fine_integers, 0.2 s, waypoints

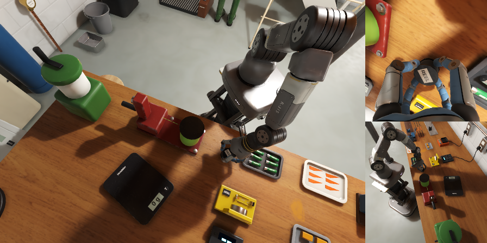R 266 272 29, 27 -10 -96, -41 89 -21, 42, tips 0 -26 123, 28 0 123, 0 30 123, -28 0 122. Camera 538 362 721, -20 -38 -90, -93 37 5
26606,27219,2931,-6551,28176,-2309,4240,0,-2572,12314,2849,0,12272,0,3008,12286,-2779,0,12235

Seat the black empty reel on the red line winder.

26694,26878,5811,-6561,28171,-2318,2740,0,-1297,11760,1156,0,11636,0,1207,11634,-1208,0,11622
